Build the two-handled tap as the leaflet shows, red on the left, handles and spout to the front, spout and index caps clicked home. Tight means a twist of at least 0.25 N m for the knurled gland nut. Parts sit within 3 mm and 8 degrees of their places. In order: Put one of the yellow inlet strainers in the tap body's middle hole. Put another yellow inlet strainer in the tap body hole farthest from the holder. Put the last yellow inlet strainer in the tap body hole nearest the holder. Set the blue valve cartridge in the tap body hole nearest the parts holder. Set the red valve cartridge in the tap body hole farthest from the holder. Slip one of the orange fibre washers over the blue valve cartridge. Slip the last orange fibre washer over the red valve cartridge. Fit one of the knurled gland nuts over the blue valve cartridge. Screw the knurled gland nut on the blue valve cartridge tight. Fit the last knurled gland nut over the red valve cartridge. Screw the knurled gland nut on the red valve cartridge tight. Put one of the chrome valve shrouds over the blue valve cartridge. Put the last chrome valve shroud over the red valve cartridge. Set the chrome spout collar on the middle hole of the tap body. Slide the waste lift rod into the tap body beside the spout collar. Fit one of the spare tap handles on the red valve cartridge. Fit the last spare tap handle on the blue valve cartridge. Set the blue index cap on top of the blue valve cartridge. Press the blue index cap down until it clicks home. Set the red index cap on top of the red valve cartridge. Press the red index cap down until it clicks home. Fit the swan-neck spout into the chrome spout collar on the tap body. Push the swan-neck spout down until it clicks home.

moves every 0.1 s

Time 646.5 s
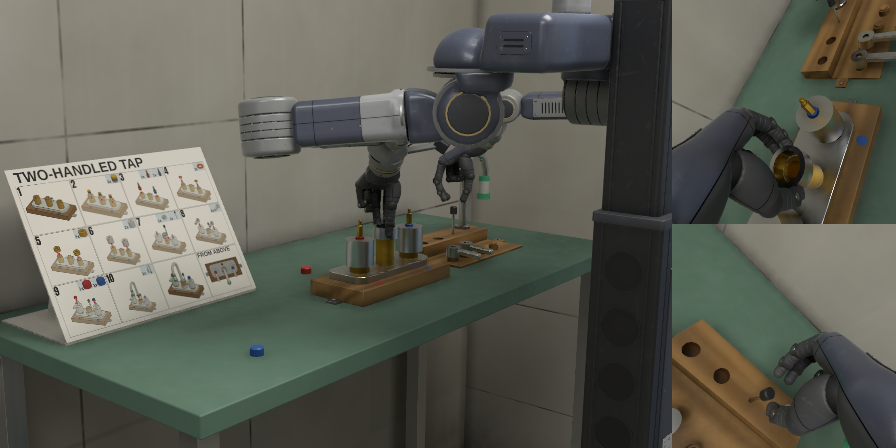C512 R568591767500600500414500551028t515525625i524568626m506568625r490540566l479539559e666536731 L524592686501600500516500401042t515483624i524426626m506426625r490458556l478458551e475535600

L500508499
L500513498
L500519498
L500520499
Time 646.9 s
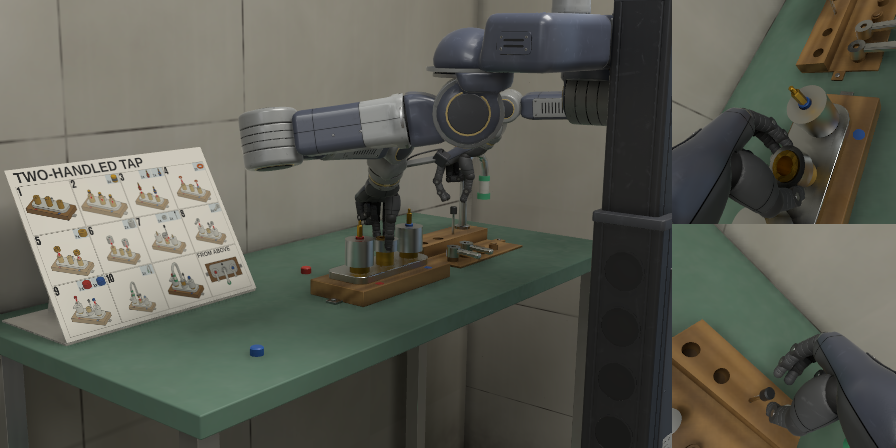C512 R568591767500600500414500551028t515525625i524568626m506568625r490540566l479539559e666536731 L524599685501600500516500401042t515483624i524426626m506426625r490458556l478458551e476539600

L500519499
L500515499
L500509499t502483497i499509498m500508498
Lt500494499i500503499m500503499
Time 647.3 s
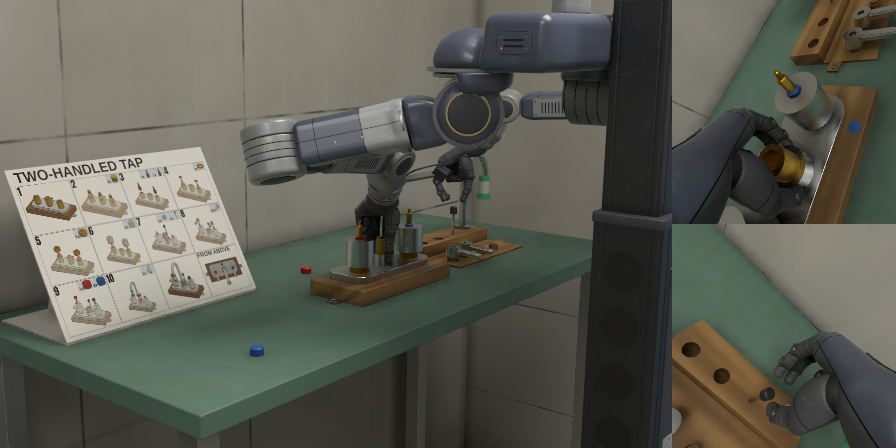C512 R568591767500600500414500551028t515525625i524568626m506568625r490540566l479539559e666536731 L524605686501600500516500401042t515483624i524426626m506426625r490458556l478458551e477544599

L500500499t500501500i500499500m500499500
Lt500502500i500498500m500498500
Lt500503500i500497500m500497500
Lt500503500i500496500m500496500
Lt500503500i500495500m500495500r500500503l501502503
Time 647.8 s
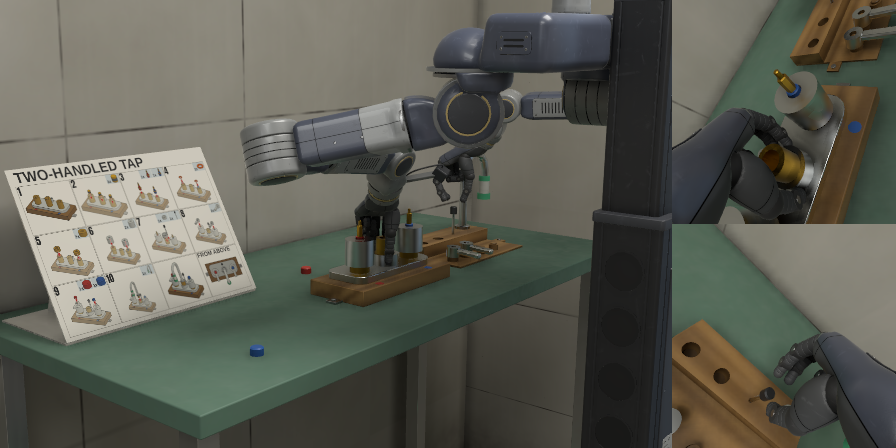C512 R568591767500600500414500551028t515525625i524568626m506568625r490540566l479539559e666536731 L524605686501600500516500401049t515487624i524423625m506423625r490458556l478458551e477544599

Lt500501500r500501503l500501503
Lr500502507l501502506
Lr500500504l500501503
Lr500501503l501502504
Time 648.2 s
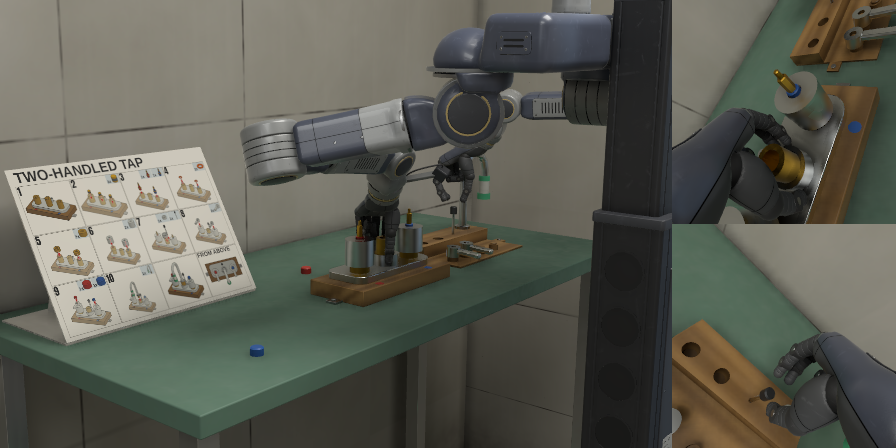C512 R568591767500600500414500551028t515525625i524568626m506568625r490540566l479539559e666536731 L524605686501600500516500401054t515488624i524419625m506419625r490459562l478460556e477544599

Lr500500502l501501503
hold
Lr500500502l500500502
Lr500500502
R500500498 L500498498
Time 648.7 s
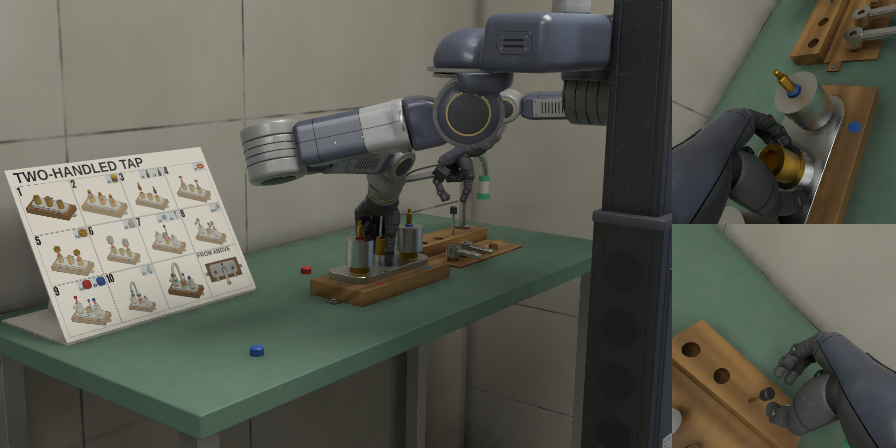C512 R568591767500600500414500551028t515525625i524568626m506568625r490540566l479539559e666536731 L524605686501600500516500401054t515488624i524419625m506419625r490459565l479461559e477544599

R500506498 L500491498e499491502
R500511497t500505500i500495500m500497501 L500482499r500500501e497484502
R500513498i500494500m500496501 L501476499
R500513498t500505500i500494500m500496500 L501475499
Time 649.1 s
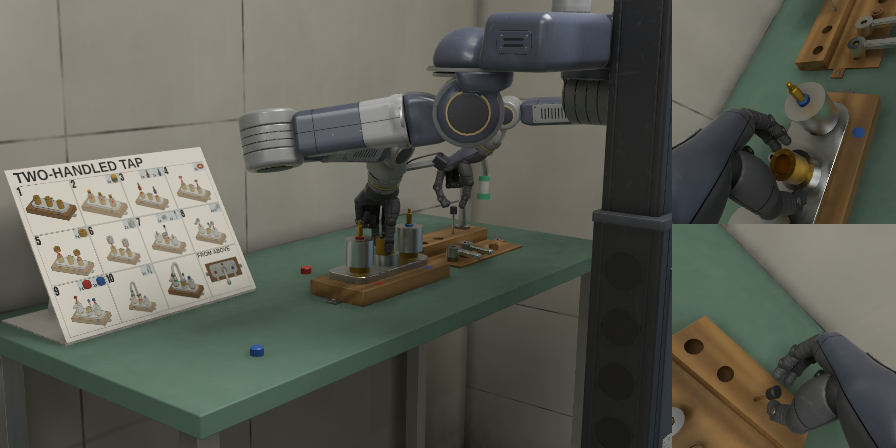C512 R568595766500600500414500551022t515528625i524565626m506566626r490540566l479539559e665538731 L524598685501600500516500401054t515488624i524419625m506419625r490459566l479461559e476539600

R500507498t500505500i500494500m500494500 L501477499
R500501499t500504500i500494500m500494500 L500481499
Rt500505500i500494500 L500489499
Rt500505500i500494500m500494500
